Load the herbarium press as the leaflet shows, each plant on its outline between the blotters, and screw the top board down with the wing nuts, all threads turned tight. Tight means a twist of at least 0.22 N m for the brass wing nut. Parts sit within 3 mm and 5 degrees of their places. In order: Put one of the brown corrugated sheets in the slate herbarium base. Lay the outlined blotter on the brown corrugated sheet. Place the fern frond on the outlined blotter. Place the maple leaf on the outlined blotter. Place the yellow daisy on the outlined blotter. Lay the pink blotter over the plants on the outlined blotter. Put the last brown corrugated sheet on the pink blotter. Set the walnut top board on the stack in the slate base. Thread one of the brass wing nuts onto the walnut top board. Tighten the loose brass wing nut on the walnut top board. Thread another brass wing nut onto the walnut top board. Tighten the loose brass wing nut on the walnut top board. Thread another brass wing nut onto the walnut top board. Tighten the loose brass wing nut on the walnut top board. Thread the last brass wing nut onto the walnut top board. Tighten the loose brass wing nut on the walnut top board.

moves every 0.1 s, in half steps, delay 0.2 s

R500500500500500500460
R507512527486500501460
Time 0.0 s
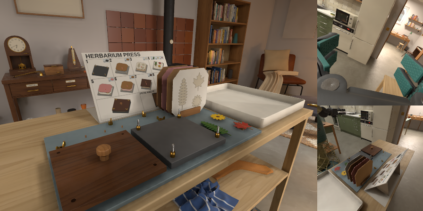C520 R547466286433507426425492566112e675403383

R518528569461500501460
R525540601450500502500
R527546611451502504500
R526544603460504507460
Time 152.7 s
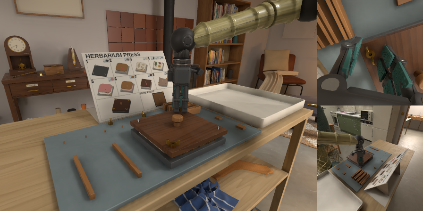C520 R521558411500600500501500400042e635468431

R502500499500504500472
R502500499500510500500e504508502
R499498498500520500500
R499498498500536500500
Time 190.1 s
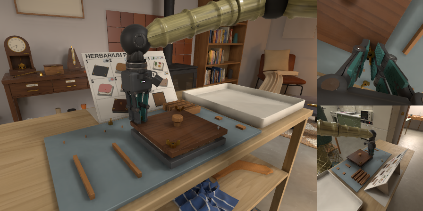C520 R484558385500600500422500438015e595468418

R499498498500600500500
R500498500500602500500
R500498500500602500500
R500498500500600500500e495492496
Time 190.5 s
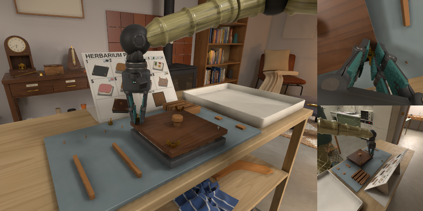C520 R484558385500600500400500510015e594465417

R499498498503600500500
R499500498503600500500
R499500498500600500500
R500498500500586500500
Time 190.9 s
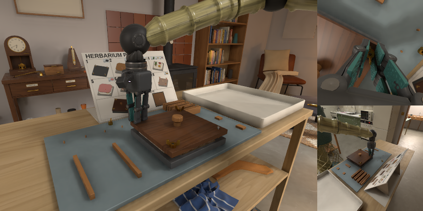C520 R484558385500600500436500577015e593462416

R502498499500558500500
R502498499501540502500
R502500499501534502500
R500500500500532500500
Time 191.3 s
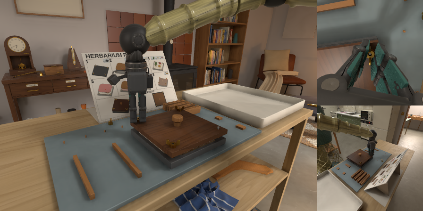C520 R484558385500600500486500599014e593459414

R499498498500532500500
R499498498500542500500
R502498499500568500500e498492497
R502498499500590500500
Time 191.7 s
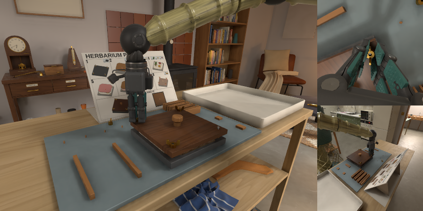C520 R484558385500600500513500599015e592458414

R499500498502598499500
R499500498502600499500
R499498498500602500500
R499498498501602502500
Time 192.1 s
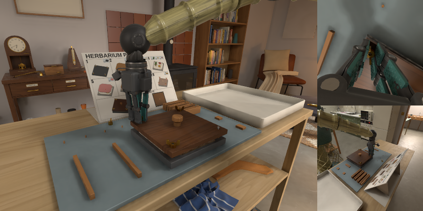C520 R484558385501600500572500569015e591455412

R500498500501600502500
R499498498500602500500
R499498498500602500500e491480487
R500498500502604499500
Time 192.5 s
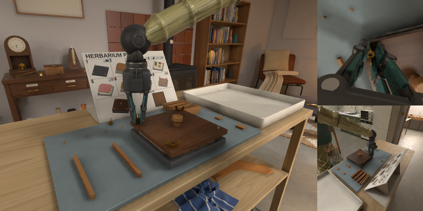C520 R484558385500600500600500498015e590450410

R500498500502606499500
R499498498501602502500
R499498498501568502500
R500498500500526500500
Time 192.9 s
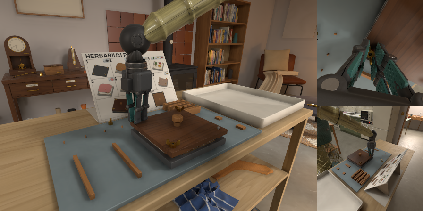C520 R484558385500600500568500427015e587444406

hold
hold
R502500499500456500527
R502500499500412500500
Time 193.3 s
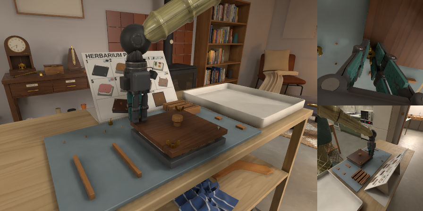C520 R484558385500600500552500414015e587441404

R500500500500398500500
R500500500500396500500
R500500500500396500500
R500500497500396500500
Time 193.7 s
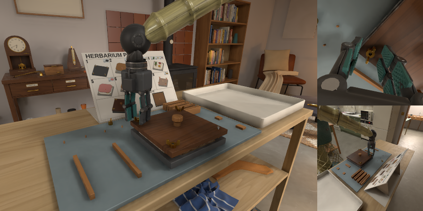C520 R484558385500600500592500461042e588446407

R499500498500396500500
R499500498500396500500e510534517
R502500499500396500500e513542521
R502500499500398500500
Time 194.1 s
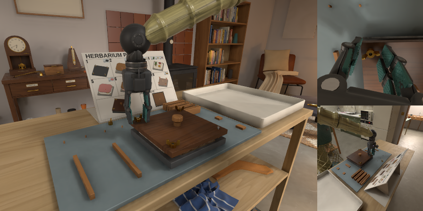C520 R484558385500600500592500540042e590451411

R500500500500398500500
R499500498500400500500
R500500497499400498500
R502500499499400498500
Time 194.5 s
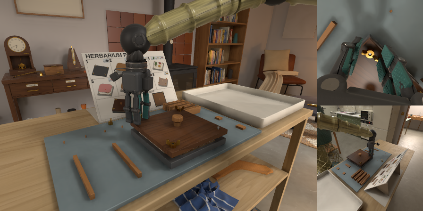C520 R484558385500600500537500593042e592458414

R500500500500402500500
R500500500500402500500e506520508
R500498500500400500500
R499498498500402500500
